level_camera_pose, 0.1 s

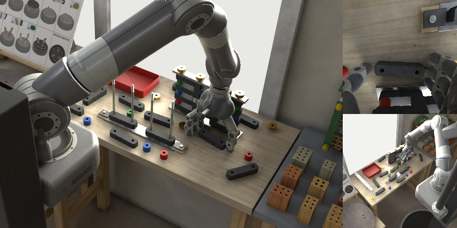R 196 1110 1251, 0 100 0, -76 0 65, 115, tips 0 -71 176, 30 68 178, 0 68 178, -30 67 178. Base. Camera 1975, 4 63 77, 100 -6 0
R549778563500600500424500565115t500500500i500500500m500500500r500500500 B500500500

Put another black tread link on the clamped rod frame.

R549778563500600500424500565113t500503500i500498500m500498500r500498500
